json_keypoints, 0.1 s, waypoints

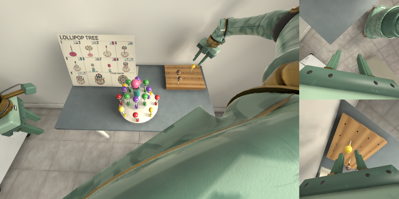R 418 -597 129, 16 23 -96, -97 -13 -19, 32. L 432 219 233, 0 0 -100, -100 -2 0, 48. Base. Head -33 60. Camera 103 -37 638, 42 -28 -86, -55 -83 0
{"right": {"points": [399.2, -625.7, 244.4, 443.0, -594.1, 134.2, 392.8, -600.9, 124.4]}, "left": {"points": [432.4, 219.7, 353.3, 398.3, 218.6, 233.4, 466.3, 220.1, 233.3]}, "base": [0.0, 0.0, 0.000], "head": [-0.583, 1.040]}

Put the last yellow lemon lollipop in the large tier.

{"right": {"points": [399.3, -624.7, 242.0, 443.1, -593.2, 131.7, 392.8, -600.2, 121.9]}, "left": {"points": [432.5, 221.3, 353.4, 398.8, 218.4, 233.4, 466.7, 219.8, 233.5]}, "base": [-0.2, -0.4, 0.000], "head": [-0.580, 1.041]}
